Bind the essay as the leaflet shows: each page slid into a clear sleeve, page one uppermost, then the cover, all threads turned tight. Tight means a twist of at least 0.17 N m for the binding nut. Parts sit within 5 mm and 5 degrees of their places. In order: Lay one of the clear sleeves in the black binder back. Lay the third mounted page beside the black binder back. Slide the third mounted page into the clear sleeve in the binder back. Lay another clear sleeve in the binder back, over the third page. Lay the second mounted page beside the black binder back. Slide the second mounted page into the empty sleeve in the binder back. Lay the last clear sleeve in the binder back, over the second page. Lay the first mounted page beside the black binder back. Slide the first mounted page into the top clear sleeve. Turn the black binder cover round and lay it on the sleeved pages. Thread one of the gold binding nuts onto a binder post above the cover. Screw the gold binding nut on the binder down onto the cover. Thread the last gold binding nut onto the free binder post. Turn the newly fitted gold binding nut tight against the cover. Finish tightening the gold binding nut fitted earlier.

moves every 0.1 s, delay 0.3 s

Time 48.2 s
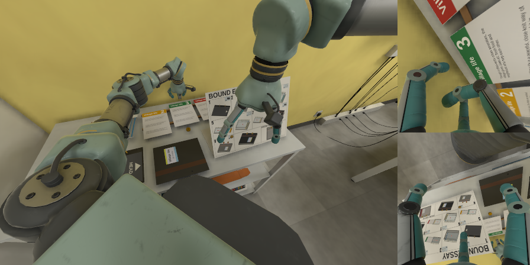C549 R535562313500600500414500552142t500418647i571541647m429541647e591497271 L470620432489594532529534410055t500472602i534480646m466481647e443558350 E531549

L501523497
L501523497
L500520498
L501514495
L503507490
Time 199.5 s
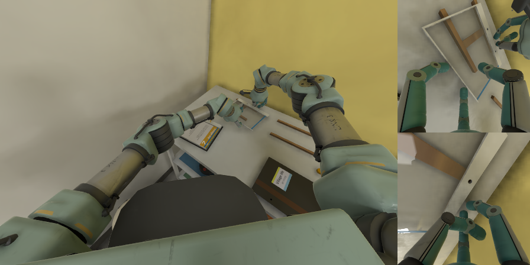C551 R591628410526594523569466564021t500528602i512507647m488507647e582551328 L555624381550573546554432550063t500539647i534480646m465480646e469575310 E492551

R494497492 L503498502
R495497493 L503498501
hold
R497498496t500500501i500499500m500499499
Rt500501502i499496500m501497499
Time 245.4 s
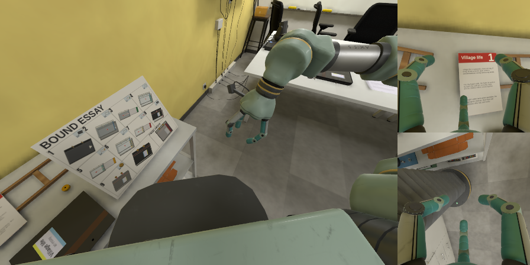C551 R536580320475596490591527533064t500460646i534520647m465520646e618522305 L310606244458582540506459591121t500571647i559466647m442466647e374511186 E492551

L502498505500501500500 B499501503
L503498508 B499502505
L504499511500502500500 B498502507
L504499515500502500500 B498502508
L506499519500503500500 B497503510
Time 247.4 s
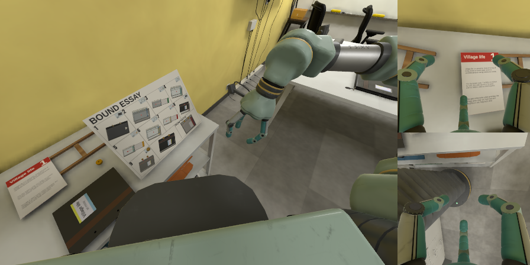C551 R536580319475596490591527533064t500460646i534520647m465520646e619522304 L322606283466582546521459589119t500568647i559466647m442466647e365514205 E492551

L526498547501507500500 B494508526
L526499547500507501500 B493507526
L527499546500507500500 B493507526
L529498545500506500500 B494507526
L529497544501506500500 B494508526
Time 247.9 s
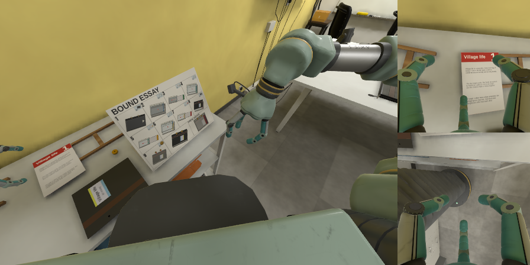C551 R536580319475596490591527533064t500460646i534520647m465520646e620522304 L332606303471582549529459586119t500568647i559466647m442466647e361523213 E492551

L529499544501506500500 B494507525
L528498542501506500500 B494507524
L529498539500506500500 B494507524
L530497539500506501500 B494507523
L530498537500506501500 B495506523
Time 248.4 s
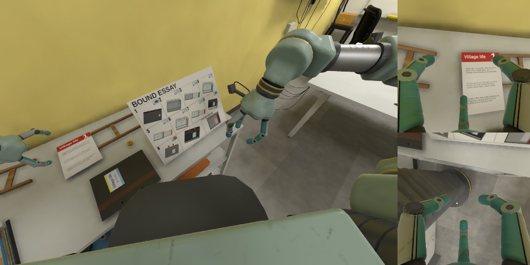C551 R536580319475596490591527533064t500460646i534520647m465520646e620522304 L344606321475582552537459583119t500568647i559466647m442466647e357541222 E492551

L530498536500506500500e510540540 B495506522
L529498535500505500500e511533539 B495506521
L528498532500505500500 B495506519
L526498529501505500500 B496505518
L525498527501505500500 B496505517
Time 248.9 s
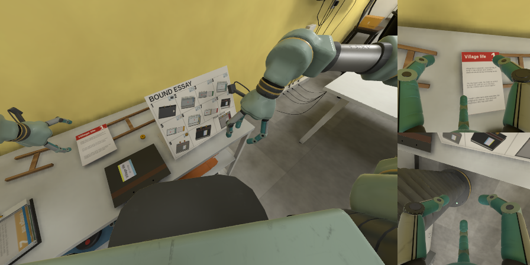C551 R536580319475596490591527533064t500460646i534520647m465520646e619522304 L355606337480582553544459580119t500568647i559466647m442466647e359564236 E492551

L523498525501504500500 B496505516
L522498523500503501500 B496504515
L520498520500503500500 B497504513
L518498517500503500500 B498503511
L516498515500503500500 B498503510
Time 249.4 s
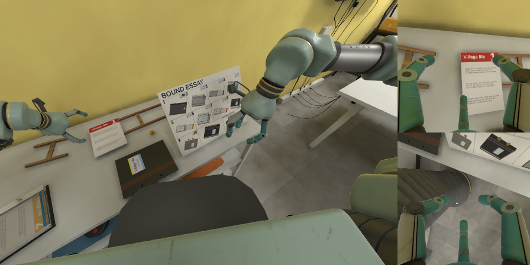C551 R536580319475596490591527533064t500460646i534520647m465520646e619522304 L365606349483582555549459577119t500568647i559466647m442466647e363572248 E492551

L514498512 B498502508
L512498509 B498502506
L509498506500501500500 B499501505
L506499504 B499501504
L504499503
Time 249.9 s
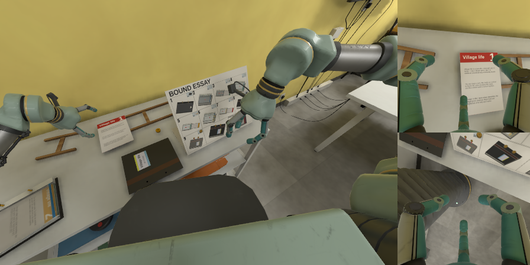C551 R536580319475596490591527533064t500460646i534520647m465520646e619522304 L372605356485582555552459575119t500568647i559466647m442466647e366574256 E492551

L505499504501501500500 B500501501
L508498506501502500500 B500502504
L513498509 B500503508
L517498512500503500500 B500504511
L522499514500504500500 B500505514
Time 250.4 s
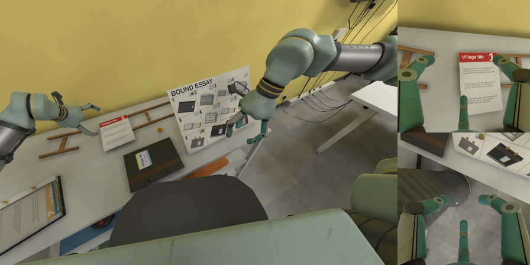C551 R536580319475596490591527533064t500460646i534520647m465520646e618522304 L374605358486582556553459574119t500568647i559466647m442466647e367575259 E492551

L527499518500504500500 B500507517
L531498520500505500500 B499507520
L535499522500505500500 B499508521
L538498523500506500500 B499508522
L541498523500506500500e523507532 B500509523
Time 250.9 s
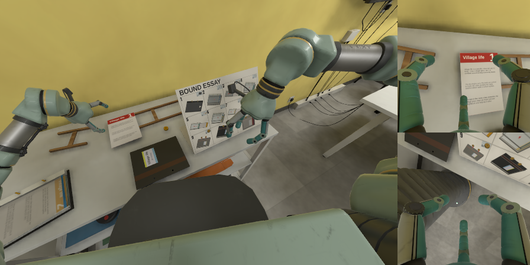C551 R536580319475596490591527533064t500460646i534520647m465520646e619522304 L382605364488582556556459572119t500568647i559466647m442466647e370576265 E492551

L541498523500506500500 B500509524
L541499523500506500500 B500509523
L539499521501505500500 B499508522
L538498519501505500500 B499508521
L536497516501505500500 B499507519
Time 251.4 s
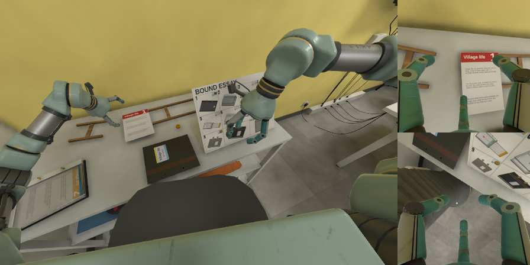C551 R536580319475596490591527533064t500460646i534520647m465520646e619522303 L398605374493582557562459567119t500568647i559466647m442466647e378578277 E492551

L532498514500505500500 B500506516
L527499512 B500505514
L521499510500503500500 B500504511
L515498506 B500503507
L510497503
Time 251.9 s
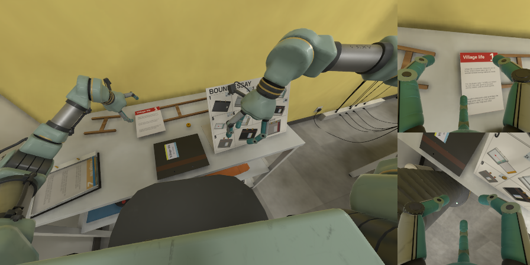C551 R536580319475596490591527533064t500460646i534520647m465520646e619522304 L412605381497582557566459562119t500568647i559466647m442466647e386578286 E492551

L506498501 B500501501
L505499501 B500500502
L507499502500501500500 B500501504
L509499503 B500502506
L512499504500502500500 B500503507
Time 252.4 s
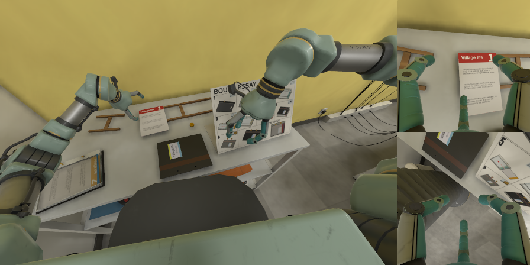C551 R536580319475596490591527533064t500460646i534520647m465520646e618522304 L418605384498582557568459561119t500568647i559466647m442466647e389578289 E492551

L514499505500502500500 B500503509
L518498506500503500500 B499504510
L522498508500503500500 B499505512
L525498508500504500500 B500505513
L526498509500504500500 B500505514
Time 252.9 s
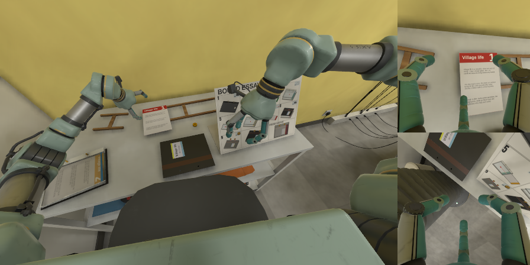C551 R536580319475596490591527533064t500460646i534520647m465520646e619522304 L422606385499582557569459560119t500568647i559466647m442466647e392578292 E492551

L529499511500504500500 B500506515
L531499511501504500500 B500506517
L532498510501504500500 B500506518
L533498510501504500500 B499507518
L534498510500504500500 B499507518
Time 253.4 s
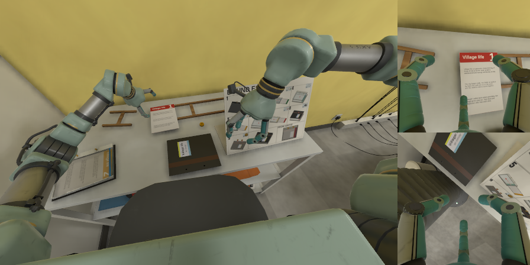C551 R536580319475596490591527533064t500460646i534520647m465520646e619522303 L432605390502582557572459556119t500568647i559466647m442466647e398577297 E492551

L535499510500505500500 B499507518
L536499510500505500500 B500507518
L536498509500505500500 B500507518
L535498509500505500500 B500507518
L535499508500505500500 B499507518
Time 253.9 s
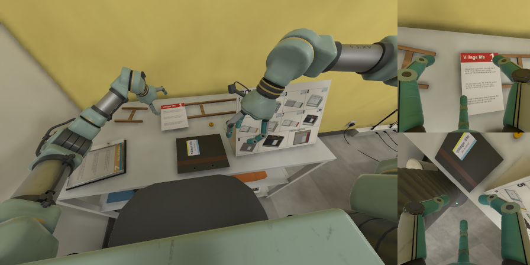C551 R536580319475596490591527533064t500460646i534520647m465520646e619522303 L446606394506582557575459551119t500568647i559466647m442466647e407576303 E492551

L534498506501504500500 B499506517
L532498505501504500500 B500506516
L530497505501504500500 B500506515
L528499506500504500500 B500505514
L526499504500503500500 B500504513
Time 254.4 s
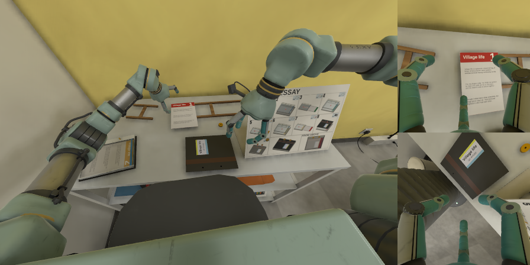C551 R536580319475596490591527533064t500460646i534520647m465520646e619522303 L461606398509582556579459546119t500568647i559466647m442466647e417575308 E492551

L524498503500503500500 B500504512
L521498502 B499504510
L517498502500502500500 B499504509
L513498501500502500500 B500503507
L510498500 B500502505
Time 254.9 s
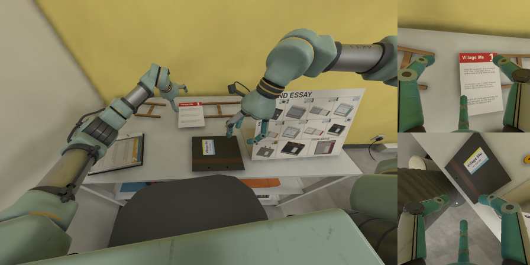C551 R536580319475596490591527533064t500460646i534520647m465520646e618522303 L472606400512582556581459543119t500568647i559466647m442466647e425573311 E492551

L507499500 B500501503
hold
L502498499
L503498499500501499500 B500501502
L506499500 B500501504
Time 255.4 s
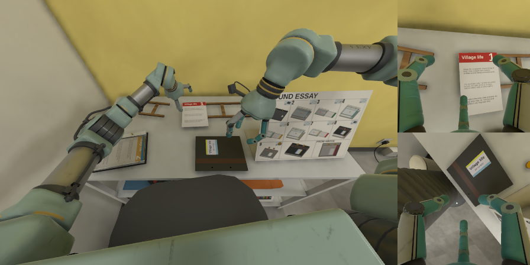C551 R536580319475596490591527533064t500460646i534520647m465520646e618522304 L477605401513582556582459541119t500568647i559466647m442466647e429572312 E492551

L508499500 B500502505
L511499500501502500500 B500502506
L514498500 B500503507
L515498501501502500500e517501503 B500503508
L516498501500502500500 B500503509
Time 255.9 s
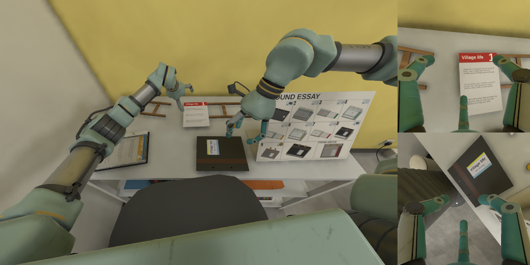C551 R536580319475596490591527533064t500460646i534520647m465520646e618522304 L480606401514582555582459540119t500568647i559466647m442466647e431572313 E492551

L516499501500502500500 B500503509
L516499500500502500500 B500503508
L515498500500502500500 B500503508
L514498499500502500500 B500503507
L511498500 B500502506
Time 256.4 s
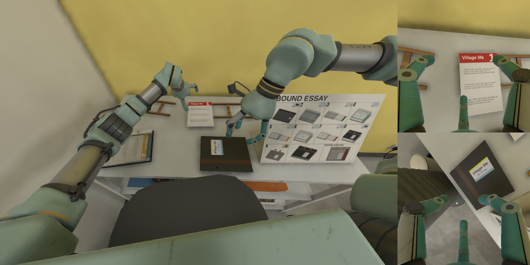C551 R536580319475596490591527533064t500460646i534520647m465520646e618522304 L486605402516582555583459538119t500568647i559466647m442466647e436572314 E492551

L509498499 B500502504
L505498499500501500500
L502498499
hold
hold
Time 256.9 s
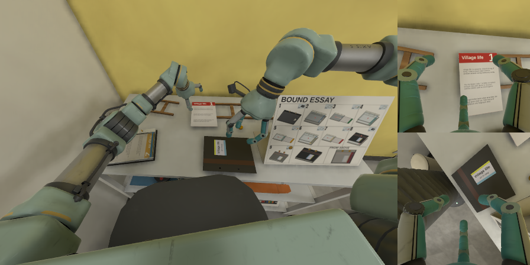C551 R536580319475596490591527533064t500460646i534520647m465520646e618522304 L492605403517582555584459536119t500568647i559466647m442466647e441571315 E492551

hold
hold
Le500495501
Le496488503
Le493482504
Le492477505
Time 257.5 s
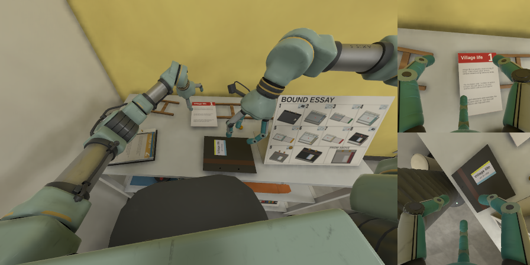C551 R536580319475596490591527533064t500460646i534520647m465520646e618522304 L492605403517582555584459535119t500568647i559466647m442466647e441570315 E492551

Le493475505
Le494475504
Le496475504
Le499476504
Le501474504
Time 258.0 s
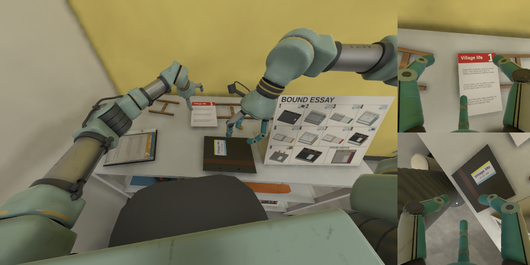C551 R536580319475596490591527533064t500460646i534520647m465520646e618522304 L492605403517582555584459535119t500568647i559466647m442466647e437564316 E492551

Le502478503
hold
hold
hold
hold
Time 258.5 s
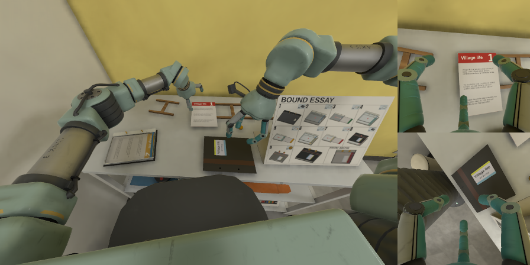C551 R536580319475596490591527533064t500460646i534520647m465520646e618522304 L492605403517582555584459535119t500568647i559466647m442466647e435553317 E492551

R498503509500501500500 L498498499
R496509521500503500500 L498498500501500500500
R494516536500505500500 L497498502501501500500
R493521548501507499500 L497499503502501501500
R492526559501508499500 L497498503
R491529566501509499500 L497498502502501501500
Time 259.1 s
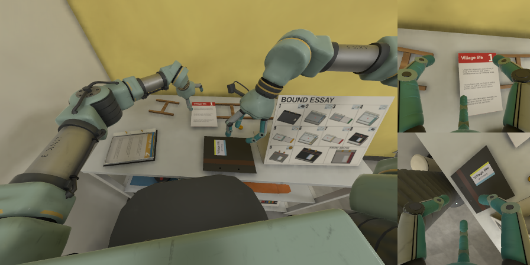C551 R536581321475596490591527532064t500460646i534520647m465520646e617523305 L492605403517582555584459535119t500568647i559466647m442466647e435552318 E492551

R491531570501510499500 L497498503
R491531571501511499500 L497498503502501501500
R491532571502511499500 L497498503
R490532572502510499500 L497497502502501501500
R490532571502510499500 L497497502
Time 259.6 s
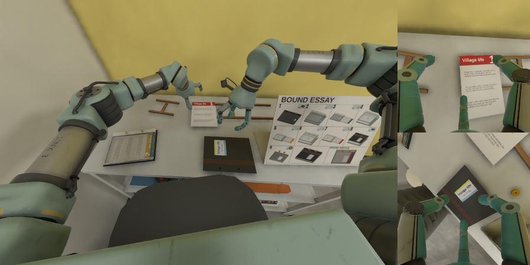C551 R533592345474596493594527521064t500460646i534520647m465520646e608528314 L491605405517581556585459533119t500568647i559466647m442466647e435552317 E492551

R490530570502510499500 L497497502502501501500
R491528564502509499500 L497498502
R492524557502508499500 L497498501
R493519545502507499500 L498498501501500500500
R494514533501505499500 L498498500501500500500
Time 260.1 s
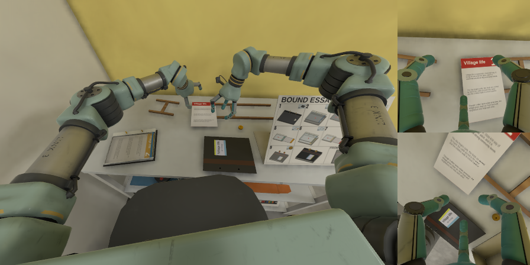C551 R529605374475597497597525508064t500460646i535520647m465520646e592536325 L490605407516580558586460532119t500568647i559466647m442466647e436552317 E492551

R496507519501503499500
hold
R499499502501501500500
hold
hold
